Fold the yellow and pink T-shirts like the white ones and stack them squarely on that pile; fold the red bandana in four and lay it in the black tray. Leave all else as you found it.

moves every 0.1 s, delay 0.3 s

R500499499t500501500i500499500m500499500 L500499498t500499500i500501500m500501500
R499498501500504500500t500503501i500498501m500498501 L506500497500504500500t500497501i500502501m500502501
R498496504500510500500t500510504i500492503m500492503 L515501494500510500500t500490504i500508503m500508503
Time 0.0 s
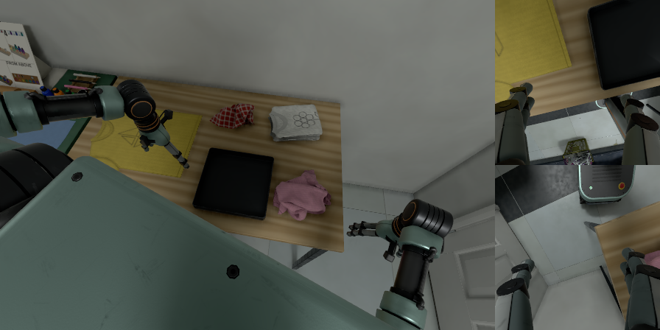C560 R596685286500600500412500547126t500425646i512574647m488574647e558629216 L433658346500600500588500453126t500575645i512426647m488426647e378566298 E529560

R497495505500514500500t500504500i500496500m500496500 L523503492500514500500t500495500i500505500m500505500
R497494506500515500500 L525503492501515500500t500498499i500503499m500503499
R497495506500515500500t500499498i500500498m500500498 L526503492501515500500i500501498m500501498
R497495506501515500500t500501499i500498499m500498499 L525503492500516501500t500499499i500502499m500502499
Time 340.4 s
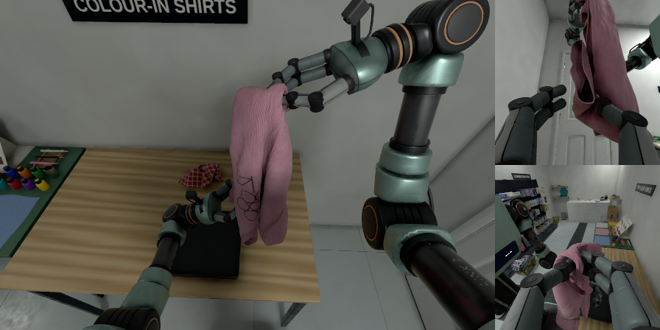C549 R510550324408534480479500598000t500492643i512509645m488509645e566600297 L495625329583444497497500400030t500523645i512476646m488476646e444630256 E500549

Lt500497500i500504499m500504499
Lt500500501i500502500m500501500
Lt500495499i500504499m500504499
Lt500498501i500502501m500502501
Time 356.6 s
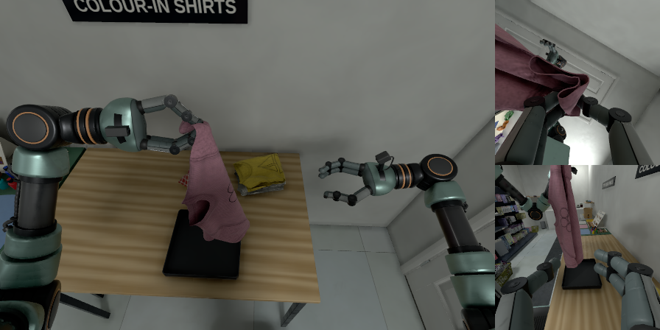C549 R547619336402521503503500600050t500466646i512533647m488533647e601617255 L475567328599508514502410543000t500503641i512494644m488493645e402617264 E500549

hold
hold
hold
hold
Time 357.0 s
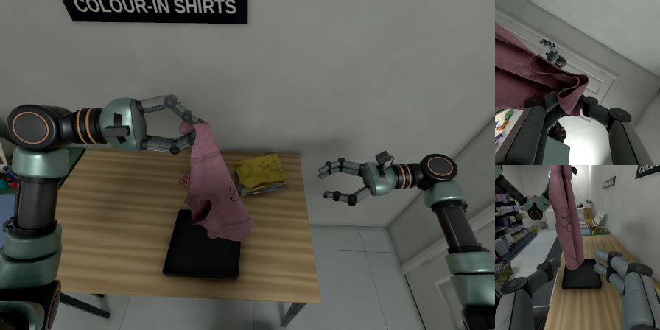C549 R547619336402521503503500600050t500466646i512533647m488533647e601617255 L475567328599508514502410543000t500503641i512494644m488493645e402617264 E500549

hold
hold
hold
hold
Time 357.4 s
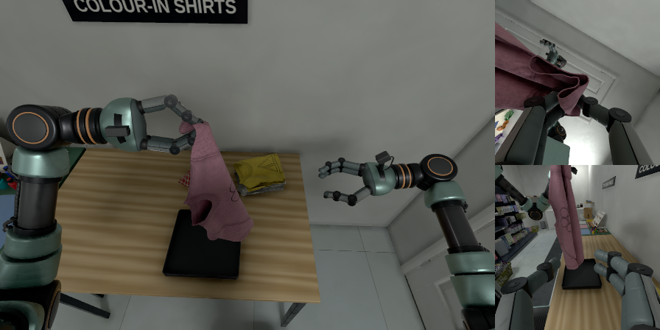C549 R547619336402521503503500600050t500466646i512533647m488533647e601617255 L475567328599508514502410543000t500503641i512494644m488493645e402617264 E500549

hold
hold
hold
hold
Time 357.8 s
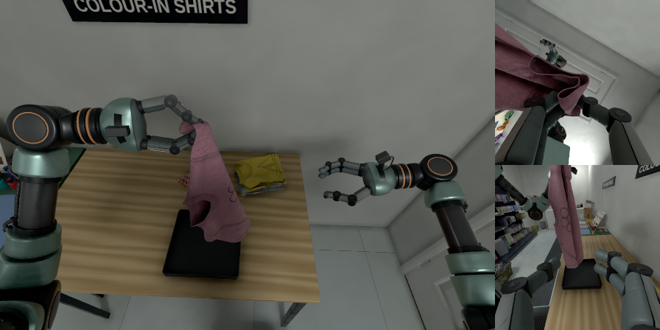C549 R547619336402521503503500600050t500466646i512533647m488533647e601617255 L475567328599508514502410543000t500503641i512494644m488493645e402617264 E500549

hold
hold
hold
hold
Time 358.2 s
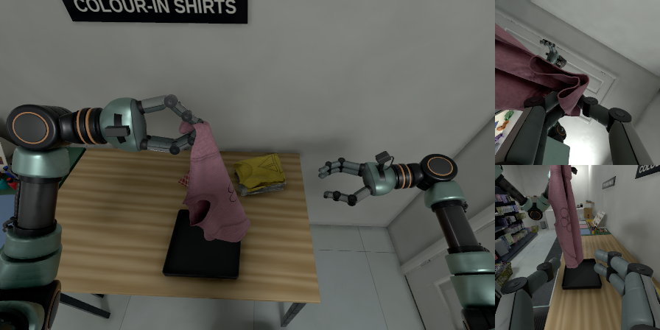C549 R547619336402521503503500600050t500466646i512533647m488533647e601617255 L475567328599508514502410543000t500503641i512494644m488493645e402617264 E500549

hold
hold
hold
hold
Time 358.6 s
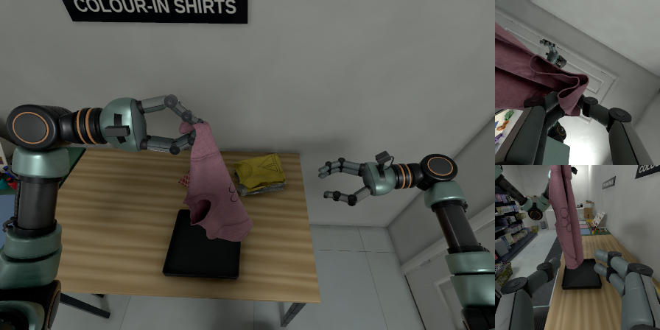C549 R547619336402521503503500600050t500466646i512533647m488533647e601617255 L475567328599508514502410543000t500503641i512494644m488493645e402617264 E500549

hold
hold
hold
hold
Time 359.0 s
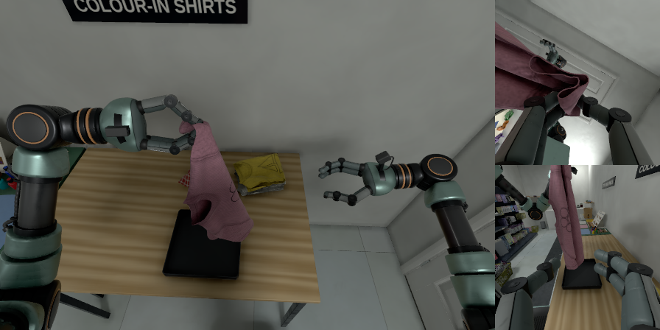C549 R547619336402521503503500600050t500466646i512533647m488533647e601617255 L475567328599508514502410543000t500503641i512494644m488493645e402617264 E500549

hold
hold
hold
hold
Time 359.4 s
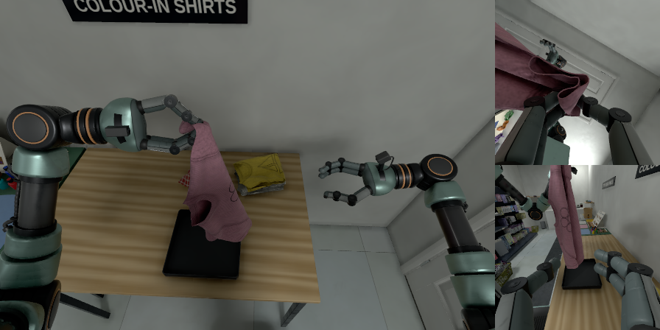C549 R547619336402521503503500600050t500466646i512533647m488533647e601617255 L475567328599508514502410543000t500503641i512494644m488493645e402617264 E500549

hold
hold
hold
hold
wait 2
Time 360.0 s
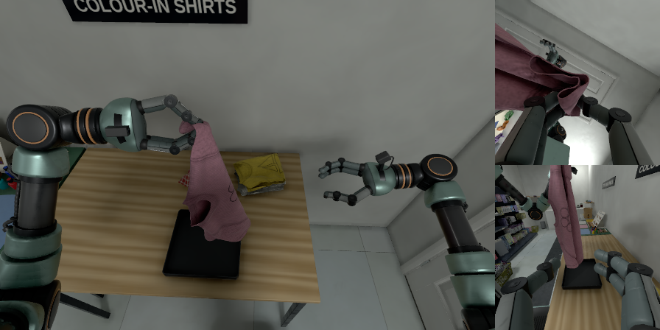C549 R547619336402521503503500600050t500466646i512533647m488533647e601617255 L475567328599508514502410543000t500503641i512494644m488493645e402617264 E500549

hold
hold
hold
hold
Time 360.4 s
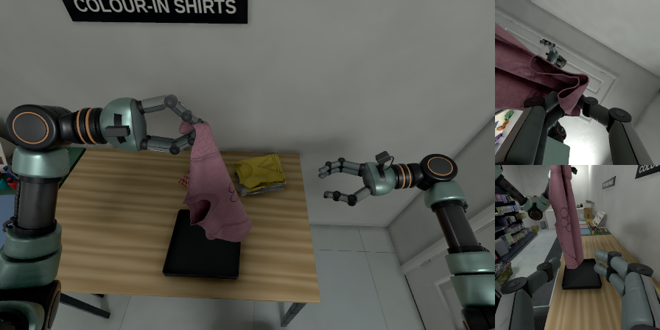C549 R547619336402521503503500600050t500466646i512533647m488533647e601617255 L475567328599508514502410543000t500503641i512494644m488493645e402617264 E500549

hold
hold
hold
L500499499507501503500
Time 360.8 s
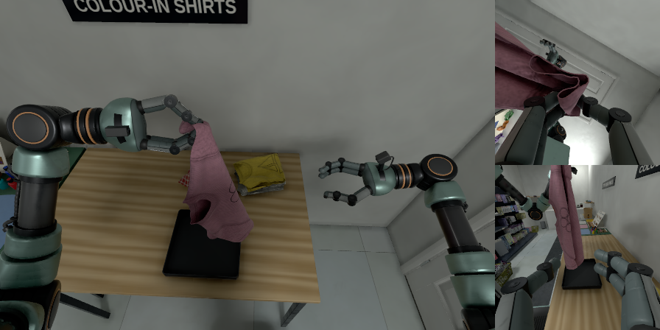C549 R547619336402521503503500600050t500466646i512533647m488533647e601617255 L475567328599508514502410543000t500503641i512494644m488493645e402617264 E500549

L499500499513502506500
L499500499516503507500
R500499499500501501500 L498501499516503507500
L499500498516504507500
R500499498500501500500 L499500498516504507500
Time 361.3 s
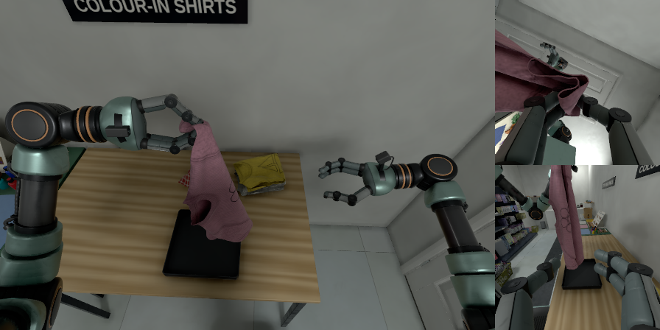C549 R547619336402521503503500600050t500466646i512533647m488533647e601617255 L475567328599510514505407537000t500503641i512494644m488493645e402616266 E500549

L499500499517504507500
L498501499516504507500
R499499498501501500500 L498501499516504507500
L499500499516504506500t500483490
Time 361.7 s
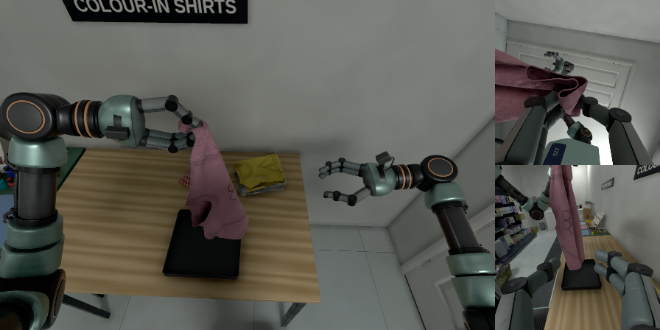C549 R547619336402521504504501600050t500466646i512533647m488533647e601617254 L474568328598518512517402511000t500503641i512494644m488493645e403615269 E500549

R500499498500501500500 L499500498516504506500
R500499499 L499500498516505506500m500517491
L499501499515505506500
R499499499500501501500 L499500499515505505500
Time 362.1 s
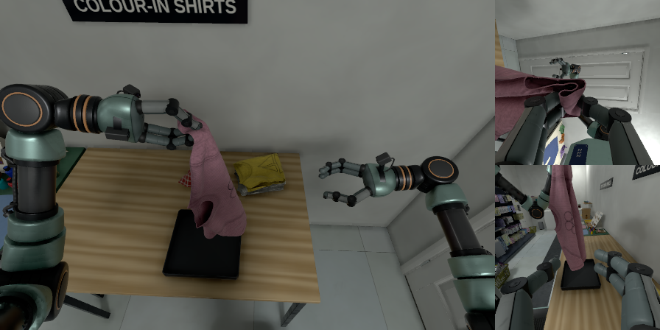C549 R547619335402521505505500600050t500466646i512533647m488533647e602617253 L474569328596525511527404488000t500503641i512494644m488493645e404614271 E500549

L499500499516505505500
R500499498 L499500499516506505500
R500499498500501500500 L498501499515506505500
L499501499515506505500
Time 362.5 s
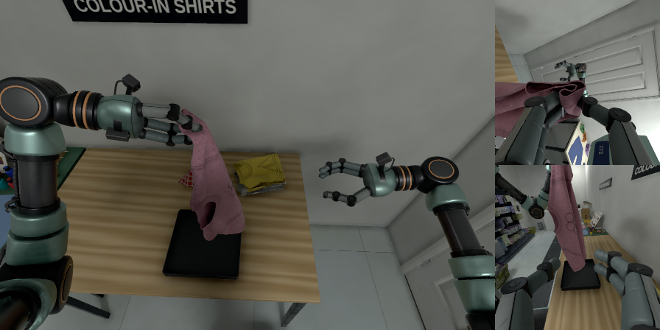C549 R547619336402520506506500600050t500466646i512533647m488533647e602617253 L474569328595531511533412465000t500503641i512494644m488493645e405613274 E500549

L499500498515506505500
L499500498515506504500
R499499499500501500500 L499500499515506504500
R499499498 L499500499515507504500
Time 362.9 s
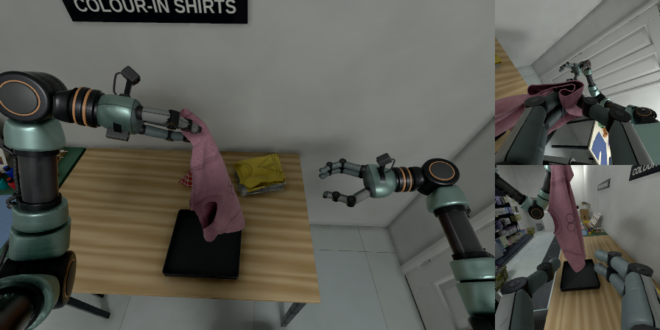C549 R547619336402520507508501600050t500466646i512533647m488533647e602617252 L473570329593536510535425444000t500503641i512494644m488493645e406612275 E500549

R499500498 L499500499515507504500
R499501498501501500500 L499501498515507504500
R498502497 L499501498515507504500
R497502497500501500500 L499501499515508504500
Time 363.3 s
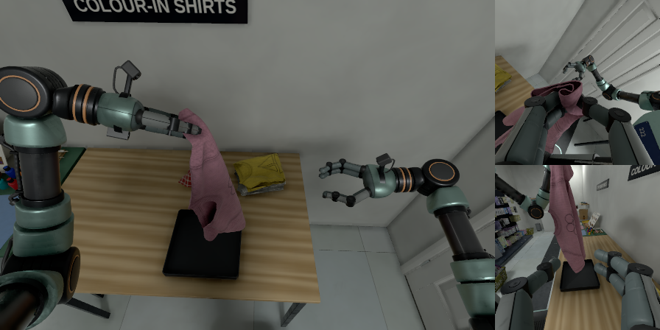C549 R547619336402520508509501600050t500466646i512533647m488533647e602617251 L473570329592539510533442426000t500502641i512494644m488493645e408611277 E500549

R496502497 L499501499515508503500
R496502497 L500501499515508503500
R496503497500501500500 L499501499515508504500t500483490i500515492
R496503497 L499500499515508504500
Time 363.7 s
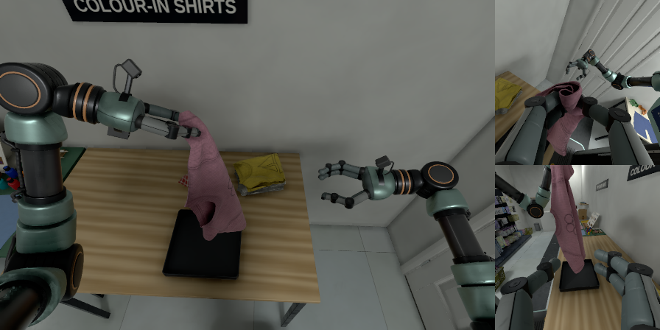C549 R547620335402520510510500600050t500466646i512533647m488533647e602617250 L473571329590543509527461412000t500502641i512495644m488493645e409611279 E500549

R496504496500501501500 L499501499515509503500
R496504496 L499501499515509503500m500518491
R496504496500501500500 L499500499515509503500
R496503497 L500500498514508502500
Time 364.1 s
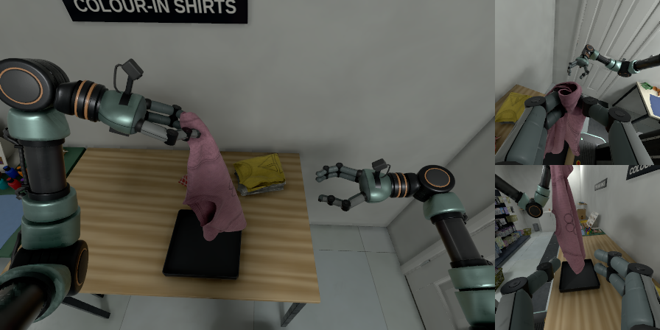C549 R545622334403520511511500599050t500466646i512533647m488533647e602618249 L473572329589546508517483403000t500502641i512495644m488493645e410611280 E500549

R497502497 L500500498509505501500
hold
hold
hold
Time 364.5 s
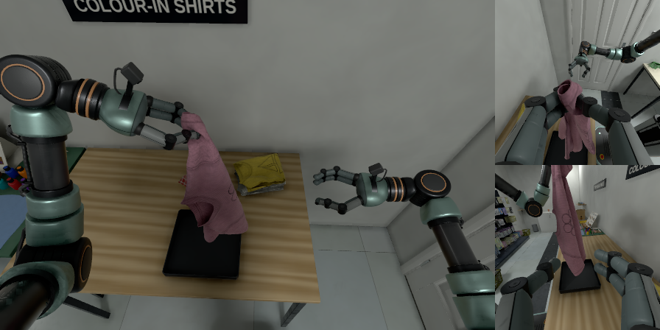C549 R544624334403519512512501599050t500466646i512533647m488533647e601619247 L473573329588547506505504400000t500502641i512495644m488493645e412610281 E500549

hold
hold
hold
R497501498 L499499499507504501500
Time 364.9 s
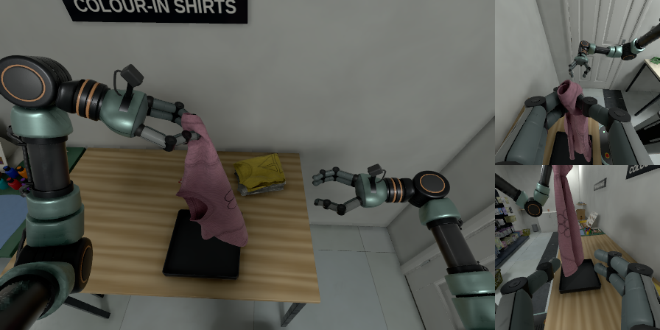C549 R543624333403519512512501599050t500466646i512533647m488533647e600620247 L473573329588548506503507400000t500502641i512495644m488493645e412610281 E500549

R496503497500501500500 L499500499513507502500
R495505496 L499501499515509502500
R495505496501501500500 L499501499515509502500
R495504496501501500500 L500500499515509502500
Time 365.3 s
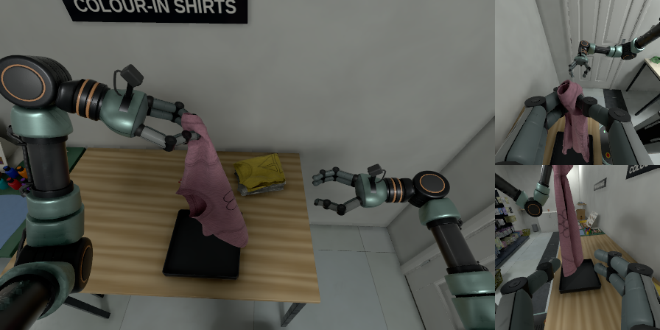C549 R543624333403519512512501599050t500466646i512533647m488533647e600620247 L473573329588548506501510401000t500502641i512495644m488493645e412610281 E500549

R495504496 L500499499515509502500
R495504496500501500500 L500499499515509502500
R495504496 L499500499515509501500
R495503496500501501500 L499500499515509501500
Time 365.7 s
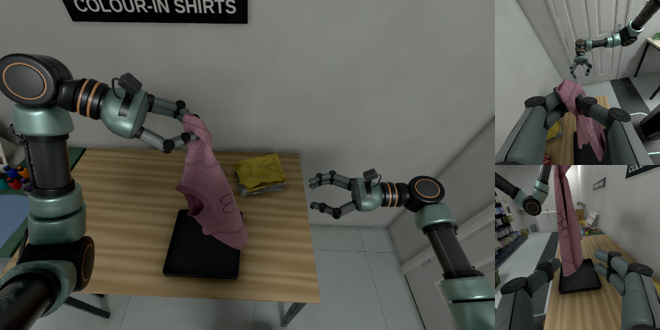C549 R541627332403519513514500599050t500466646i512533647m488533647e599621245 L472574329587549506488531406000t500502641i512495644m488493645e413610282 E500549

R495503496 L499500498515509501500
R496503496500501500500 L500499498515509501500
R496503497 L500499499515509500500
R496503497500501500500 L500499499515509500500
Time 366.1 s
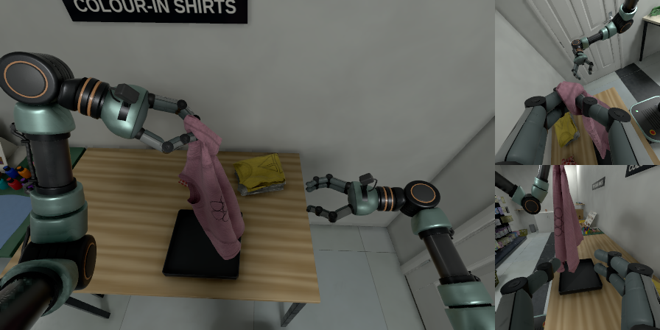C549 R539629331403519514515500599050t500466646i512533647m488533647e597622243 L472574329586550505476550417000t500502641i512495644m488493645e413610282 E500549

R496503496 L499499499515509500500
R495503496500501500500 L499499499515508501500
R495503496i500501500 L500499499515508501500i500516492
R495503496500501500500 L500498499515509500500
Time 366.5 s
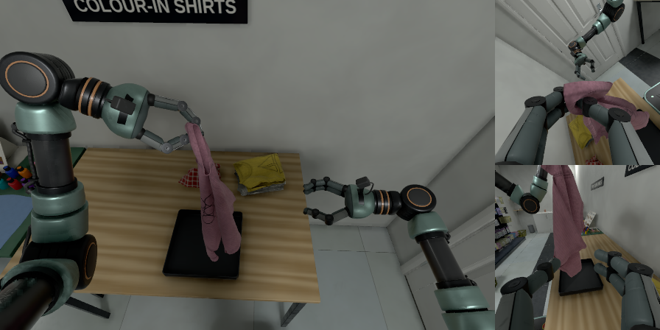C549 R537630330403518516516500599050t500466646i512533647m488533647e596623241 L473574329587550505465566434000t500502641i512495644m488493645e413610282 E500549

R496503496 L500498499515509500500
R496503496501501500500 L500498499515508500500
R495503496501501500500t500499500m500501500 L500499499516509500500
R495503495500501500500 L500499499515509501500
